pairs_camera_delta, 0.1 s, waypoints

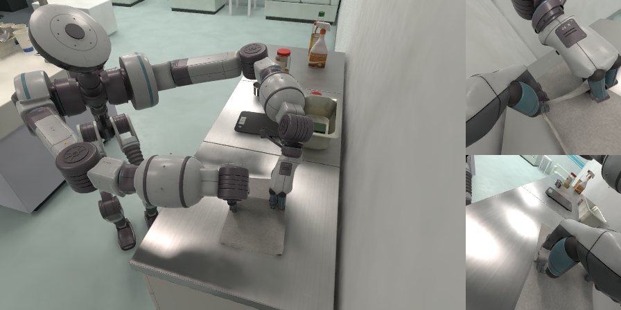R 11 163 1007, 0 75 66, 25 -64 72, 15, tips 21 37 153, 30 73 155, 6 73 155. L 141 157 960, 0 76 65, 24 -63 73, 0, tips 22 -47 154, 30 -64 155, 6 -60 154. Camera 805, 0 -75 -66

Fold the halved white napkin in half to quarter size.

R: position x=+0 y=+2 z=+1 rotation rx=+0.0 ry=-0.5 rz=-0.3 grip=-15 thumb thumb_x=+0 thumb_y=+8 thumb_z=+0 index index_x=+0 index_y=-10 index_z=+0 middle middle_x=+0 middle_y=-8 middle_z=+0 | L: position x=+1 y=+1 z=+0 grip=+1 thumb thumb_x=+5 thumb_y=-40 thumb_z=-19 index index_x=-2 index_y=+28 index_z=-13 middle middle_x=+1 middle_y=+11 middle_z=-6
